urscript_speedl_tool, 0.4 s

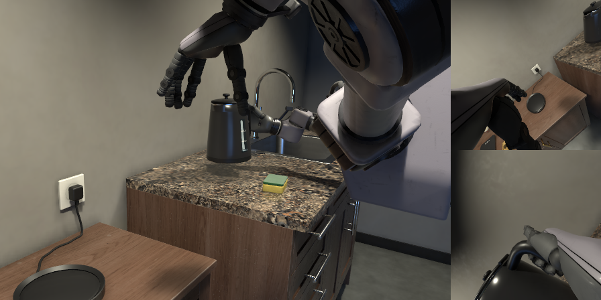R 58 193 1360, -73 -24 -64, -64 -9 76, 0, tips 55 100 78, 22 54 86, 5 47 79, -11 42 72, -29 49 72. L -18 74 602, 0 100 0, 83 0 -56, 96, tips 15 12 123, 26 -105 124, 5 -106 125, -16 -106 122, -40 -102 103. Base. Camera 408, 1 24 97, 100 -5 0

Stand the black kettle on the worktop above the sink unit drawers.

speedl(in_tool([-0.043, 0.037, -0.105, -0.08, -0.01, -0.03]), a=5) # right
rq_move(255) # right
set_thumb([0.000, 0.000, 0.000]) # right
set_index([0.000, 0.000, 0.000]) # right
set_middle([0.000, 0.000, 0.000]) # right
set_ring([0.000, 0.000, 0.000]) # right
set_little([0.000, 0.000, 0.000]) # right
speedl(in_tool([0.000, 0.000, 0.000, 0.00, 0.00, 0.00]), a=5) # left
rq_move(0) # left
set_thumb([0.000, 0.000, 0.000]) # left
set_index([0.000, 0.000, 0.000]) # left
set_middle([0.000, 0.000, 0.000]) # left
set_ring([0.000, 0.000, 0.000]) # left
set_little([0.000, 0.000, 0.000]) # left
set_base([0.000, -0.001, -0.001])
